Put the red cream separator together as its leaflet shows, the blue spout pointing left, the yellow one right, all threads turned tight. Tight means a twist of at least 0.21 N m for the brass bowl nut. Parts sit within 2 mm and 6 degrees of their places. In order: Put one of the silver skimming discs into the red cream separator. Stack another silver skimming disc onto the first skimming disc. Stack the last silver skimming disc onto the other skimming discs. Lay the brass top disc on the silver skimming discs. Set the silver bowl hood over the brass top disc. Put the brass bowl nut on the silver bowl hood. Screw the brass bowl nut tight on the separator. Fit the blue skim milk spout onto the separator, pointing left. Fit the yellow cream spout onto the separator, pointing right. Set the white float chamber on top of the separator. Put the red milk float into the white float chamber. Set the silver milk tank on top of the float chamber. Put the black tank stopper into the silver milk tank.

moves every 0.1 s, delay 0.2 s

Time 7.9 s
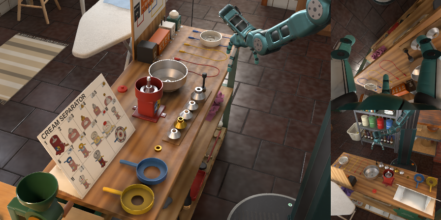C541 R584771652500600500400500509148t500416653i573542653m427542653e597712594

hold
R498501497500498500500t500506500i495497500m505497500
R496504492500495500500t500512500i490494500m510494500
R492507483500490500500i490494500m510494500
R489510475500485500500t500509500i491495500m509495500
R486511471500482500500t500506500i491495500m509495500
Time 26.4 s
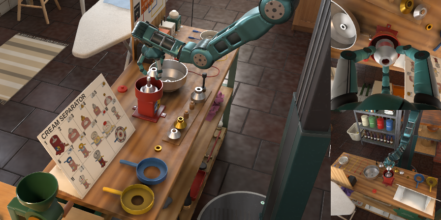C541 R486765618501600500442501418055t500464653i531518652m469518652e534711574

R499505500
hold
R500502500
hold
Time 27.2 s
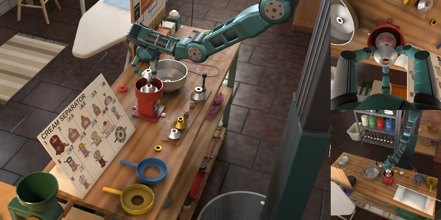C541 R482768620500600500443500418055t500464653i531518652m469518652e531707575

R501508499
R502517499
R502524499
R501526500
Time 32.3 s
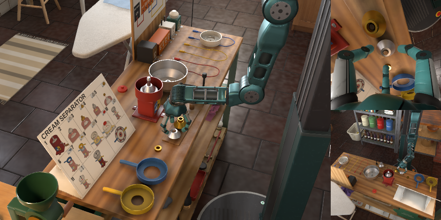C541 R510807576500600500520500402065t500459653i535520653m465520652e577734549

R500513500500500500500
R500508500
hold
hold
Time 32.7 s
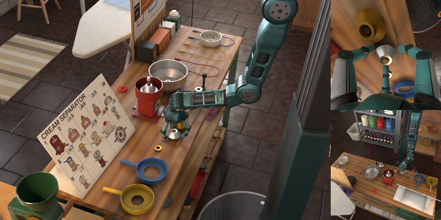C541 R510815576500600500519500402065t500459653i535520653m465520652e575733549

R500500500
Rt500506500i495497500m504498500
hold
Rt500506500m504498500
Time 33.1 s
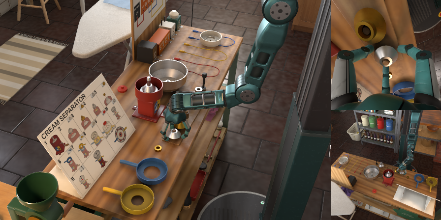C541 R510816576500600500519500402064t500459653i535520653m465520652e574733549

Rt500502499i498499499
Rt500504498i494497498m505497498
hold
Rt500505499m506497499
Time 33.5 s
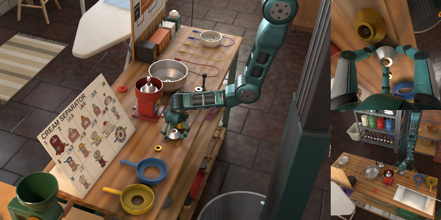C541 R510816576500600500519500402056t500464653i531518653m468519653e574733549

hold
hold
R500491500i494497499
R500480500
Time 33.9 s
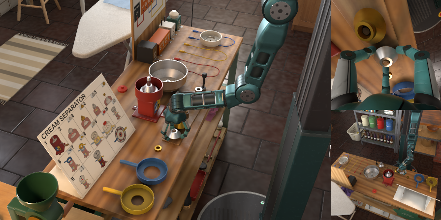C541 R510816576500600500519500402055t500465652i531518652m468518652e574733549

R499467501
R498457504
R493452511
R489453517
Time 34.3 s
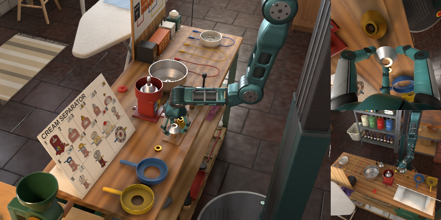C541 R510806577500600500519500402055t500465652i531518652m468518653e577734549

R484457524
R481460529
R478464532
R477467534
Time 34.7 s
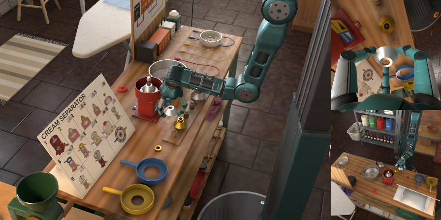C541 R505787585500600500520500402055t500465652i531518653m468518653e574733550

R476471537
R476473538
R475475539
R475478539
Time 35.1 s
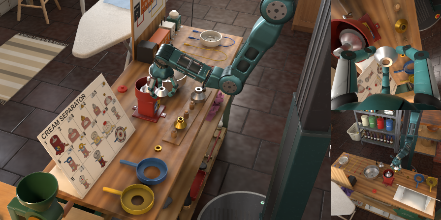C541 R496774599500600500520500402055t500465652i531518653m468518653e561730557

R476484537
R479491533
R486499522
R493505511
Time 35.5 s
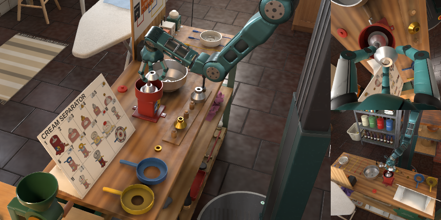C541 R486766615501600500520500402055t500465652i531518653m468518653e548722567

R497506503
R499504501
R500502500
hold
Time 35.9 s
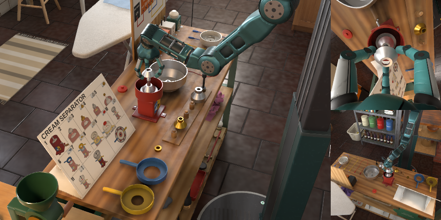C541 R483767620500600500520500402055t500465652i531518653m468518653e543719571

R500501500
hold
hold
hold
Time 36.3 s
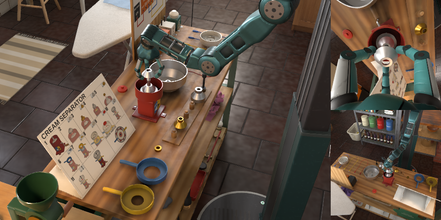C541 R483768620500600500520500402055t500465652i531518653m468518653e543719571

R501508499
R501517499
R501525500
R500527500
R500526500
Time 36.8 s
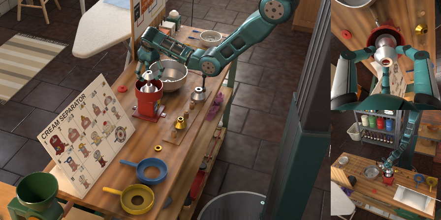C541 R483771620500600500520500402055t500465652i531518653m468518653e544719571

R500522500
R500515500
R500509500
R500504500
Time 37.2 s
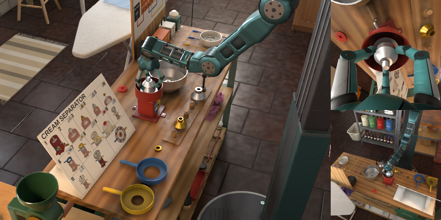C541 R483782620500600500520500402055t500465652i531518653m468518653e544719571

Rt500504499m506497498
hold
hold
Rt500502499i497499499m503499499
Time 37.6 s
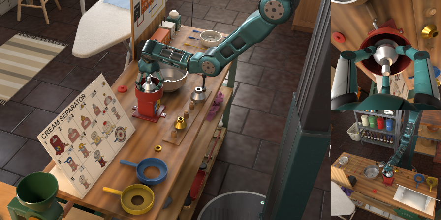C541 R483784620500600500520500402055t500465652i530518653m468518653e544719571

Rt500501500i499500500m500500501
Rt500499500i501501500m499501500
Rt500498500i502501500m498501500
Rt500498500i503501500m498501500
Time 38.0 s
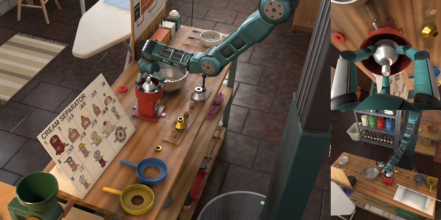C541 R483784620500600500520500402056t500464652i531518653m468519653e544719571

Rt500497500i503502500m497502500
Rt500498500i504502500
Rm497502500
Ri505503500
Rm496502500
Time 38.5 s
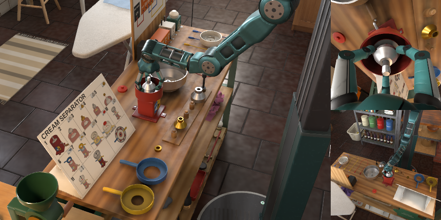C541 R483784620500600500519500402059t500461652i531518652m467519653e544719571

Ri505503500
Ri505503501
Ri506503501m496502500
Rm496502500
Ri506503501
R501497499m496502501
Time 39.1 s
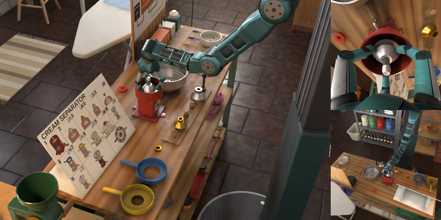C541 R483784620500600500519500402061t500461652i533519652m466520652e544719571

R501488499
R503475497m499500501
R507462494i500500499m502499500
R518466486t500505500i494497499m505497499
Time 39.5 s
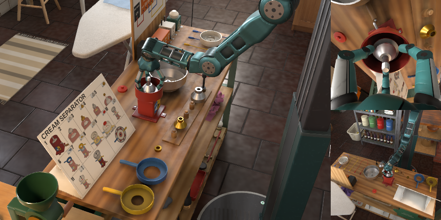C541 R483781620500600500519500402067t500461652i538522653m462522653e544719571

R530483477t500511500i489494499m510494499
R538503471t500512500i490494500m511494500
R539516469t500505500i490494500m510494500
R538524470t500504500i496498500m504498500
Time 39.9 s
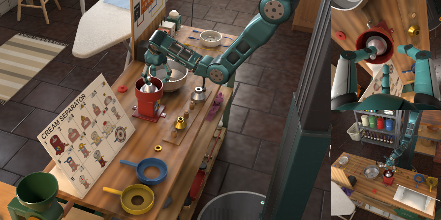C541 R492770613500600501520501402054t500468652i532518652m468518652e551724566

R536529472i496498500m504498500
R533533474t500503499i497499499m503498499
R531537477500501499500t500504499i495497498m506497498
R525539481t500501500i499499500m501499500
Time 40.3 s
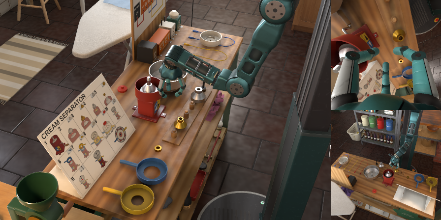C541 R508781600500600501520501402039t500473652i525514652m475514653e568732556

R518540485t500503499i496498499m504498499
R511534491t500498501i501500501m498501501
R505523496
R502513499m498501501
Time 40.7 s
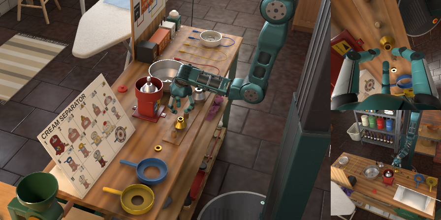C541 R517797593501600500519500402032t500476652i522512651m479512652e580734550

R500507500
R500504500
hold
hold
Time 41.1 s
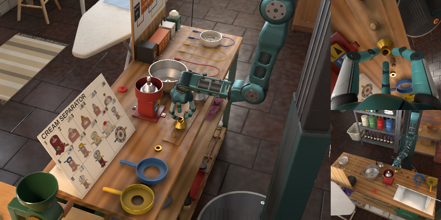C541 R518802592501600500519500402035t500474653i522513652m477513652e581734550

hold
R500507500
R500513500
R500515500
R500512500
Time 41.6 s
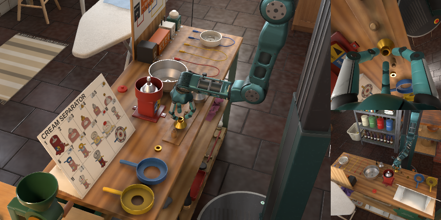C541 R518803592500600501519500402036t500474653i522513652m477513653e581734550

R500508500
R500505500
hold
hold
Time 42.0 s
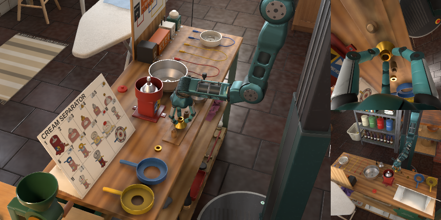C541 R518808592501600500519500402036t500474653i522513652m477513653e580734550

hold
Rt500506500i496498500m505497500
Rt500511500i491495500m510494500
Rt500503499i497498499m504498499
Rt500508497i489494496m511494495
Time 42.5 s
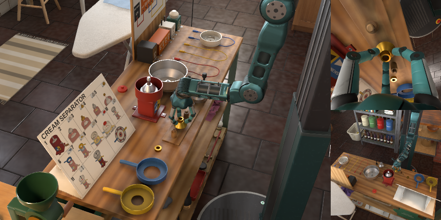C541 R518809592501600500519500402034t500475653i522513652m478513653e580734550

Rt500512493i485491491m516491490
Rt500513494i484491492m516491491
Rt500509496i488493494m512493494
hold
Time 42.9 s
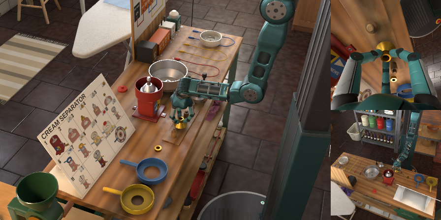C541 R518809592501600500519500402019t500482651i516509651m485509651e580734550

hold
R500490500
R499479500
R498464501
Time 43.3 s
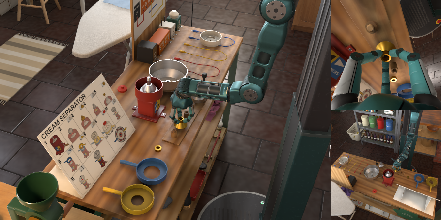C541 R518809592501600500519500402019t500482651i516509651m485509651e580734550

R496454503
R491450508499500500500t500510496i486492493m514492493
R484450513t500512494i484491491m515491491
R477454517t500514494i483490490m517490490
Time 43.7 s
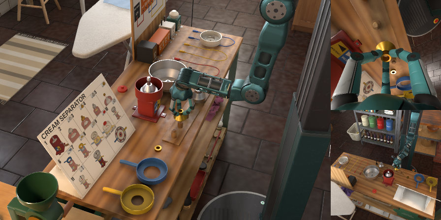C541 R517796593500600501519501402019t500482651i516509651m485509651e581734550

R471458521
R467463525
R465467527t500511495i485492492m514492492
R464470528t500508496i488493494m512494494
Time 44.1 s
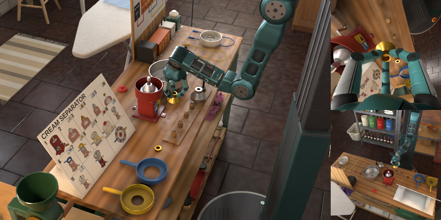C541 R508776599500600500519500402018t500483651i515509651m485509651e570732555

R463472528
R464478527
R467484526t500510495i486492493m513492493
R477494518t500512494i484491491m515491491
